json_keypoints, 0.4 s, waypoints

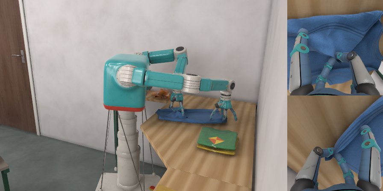R 596 -127 33, 0 4 -100, 0 100 4, 0, tips 0 -8 121, 76 0 122, 0 5 119, -75 0 122. L 323 -31 41, 0 0 -100, -88 -48 0, 0, tips 0 8 121, 79 0 121, 0 -6 119, -82 0 119. Base. Camera 197 -1480 564, -6 96 -28, 100 6 0
{"right": {"points": [596.5, -131.7, 152.6, 596.4, -136.9, 32.3, 596.4, -117.0, 33.1], "thumb": [0.0, -7.9, 121.2], "index": [75.6, 0.0, 121.9], "middle": [0.0, 4.6, 119.0], "ring": [-75.4, 0.0, 121.7]}, "left": {"points": [323.0, -30.5, 161.0, 314.7, -35.6, 41.0, 332.2, -26.1, 41.0], "thumb": [0.0, 7.6, 121.2], "index": [78.8, 0.0, 120.8], "middle": [0.0, -5.6, 119.0], "ring": [-82.4, 0.0, 119.2]}, "base": [0.0, 0.0, 0.000]}

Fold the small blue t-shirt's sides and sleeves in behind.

{"right": {"points": [595.0, -111.6, 162.6, 595.2, -117.0, 42.3, 595.2, -97.0, 43.1], "thumb": [0.0, 13.7, 105.0], "index": [75.9, 0.0, 121.8], "middle": [0.0, -21.8, 96.1], "ring": [-75.1, 0.0, 121.4]}, "left": {"points": [312.3, -16.2, 166.0, 304.7, -22.6, 46.0, 320.5, -10.3, 46.0], "thumb": [0.0, -14.2, 104.2], "index": [78.4, 0.0, 121.0], "middle": [0.0, 20.8, 96.6], "ring": [-84.2, 0.0, 117.9]}, "base": [-0.1, 0.0, 0.000]}
